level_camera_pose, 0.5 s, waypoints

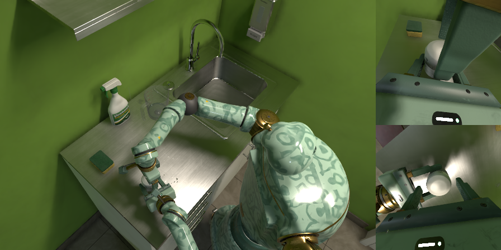R -103 978 440, 0 100 1, -56 -1 83, 84. L -105 1025 443, -52 35 78, 83 0 55, 61. Camera 1999, 4 81 58, 100 -5 0
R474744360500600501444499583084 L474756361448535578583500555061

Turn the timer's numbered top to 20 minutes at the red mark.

R474746360500600500444499583044 L474756361448535578583500555051
